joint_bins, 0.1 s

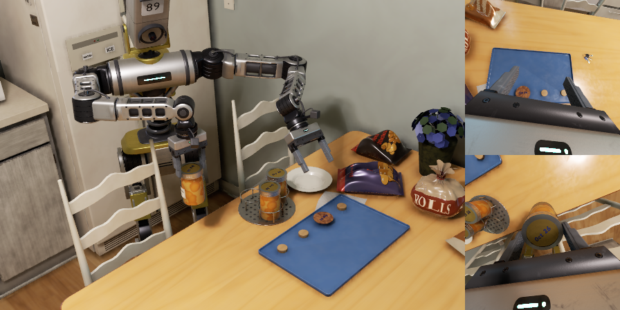R joints 97 5 -94 80 -83 88 56, 443 42 276, 0 0 -100, 31 -95 0, 75. L joints 65 75 -69 105 46 -59 -122, 542 427 268, 68 22 -70, 30 -95 0, 90. Torso joints 473. Base. Camera 1887 -172 1148, -84 20 -50, 27 96 -6

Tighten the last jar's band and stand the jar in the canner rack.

128 128 128 128 128 128 128 151 128 128 128 128 128 128 128 209 128 128 128 129
